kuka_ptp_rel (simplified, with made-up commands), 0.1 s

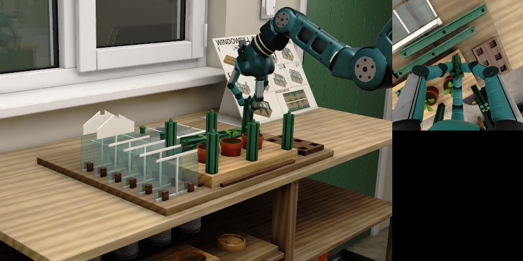R joints 49 30 83 18 -67 134, 461 -430 1048, 5 -32 -95, -98 16 -11, 18, tips 0 -19 151, 13 8 151, -16 9 151. Torso joints 832. Base. Camera 534 1150 1380, 4 -97 -25, -100 -5 3

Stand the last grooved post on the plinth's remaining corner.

PTP_REL {A1 0.00, A2 -0.15, A3 -0.09, A4 0.03, A5 0.22, A6 -0.08}
GRIP(2.9)
